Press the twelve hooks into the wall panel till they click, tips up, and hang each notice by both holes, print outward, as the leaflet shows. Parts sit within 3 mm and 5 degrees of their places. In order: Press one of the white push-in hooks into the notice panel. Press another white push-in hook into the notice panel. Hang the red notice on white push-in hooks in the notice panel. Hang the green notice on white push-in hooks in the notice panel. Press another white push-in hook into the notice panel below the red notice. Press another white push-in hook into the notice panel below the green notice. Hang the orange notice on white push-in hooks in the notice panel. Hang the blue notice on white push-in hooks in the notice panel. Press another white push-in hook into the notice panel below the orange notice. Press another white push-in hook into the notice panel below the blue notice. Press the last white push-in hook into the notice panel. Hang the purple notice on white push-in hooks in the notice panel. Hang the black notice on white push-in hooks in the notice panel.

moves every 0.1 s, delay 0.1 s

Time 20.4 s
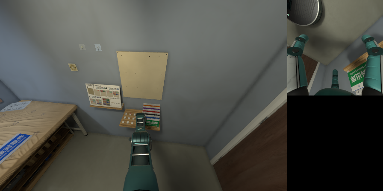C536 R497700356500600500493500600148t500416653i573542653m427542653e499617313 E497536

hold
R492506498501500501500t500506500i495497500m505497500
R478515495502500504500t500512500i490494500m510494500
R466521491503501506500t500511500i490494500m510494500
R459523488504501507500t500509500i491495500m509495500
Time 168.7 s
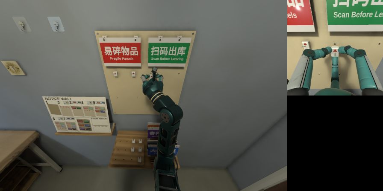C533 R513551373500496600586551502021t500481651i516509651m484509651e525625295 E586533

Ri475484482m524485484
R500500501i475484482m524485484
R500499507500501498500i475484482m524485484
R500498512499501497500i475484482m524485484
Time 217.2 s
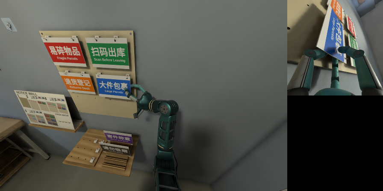C533 R481566367421468552514408465020t500482653i516509653m484509653e525624296 E586533

R499501505510514496500
R502501503508511497500
R507501500504506499500
R513500498
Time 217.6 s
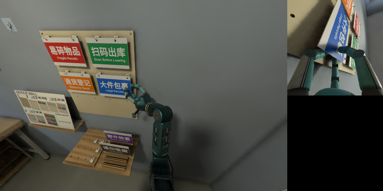C533 R482566369430464562499414450020t500482653i516509653m484509653e521629292 E586533

R518499495
R519500490t500495500i504502500m496502500
R519500483t500491500i508504500m492504500
R516501481499500501500
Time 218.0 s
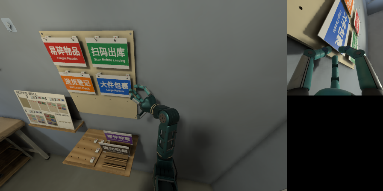C533 R489566367431464563499414450022t500481653i517510653m483510653e524630291 E586533

R510504485497501504500
R506507491495502507500
R504508495494503508500
R503508497494503509500
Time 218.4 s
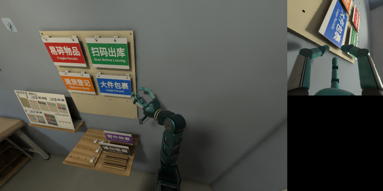C533 R494568360435463566505411455038t500473653i524514653m477514653e527633287 E586533

R502508498493503509500
R502508498493503509500
R502508498493503509500
R501508498493502509500
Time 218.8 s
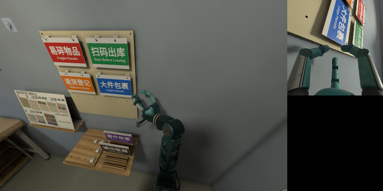C533 R496572360444462573515408464038t500473653i524514653m476514653e526637283 E586533

R501509498493502508500
R501509498494503509500
R501508498494503509500
R501508498493503509500
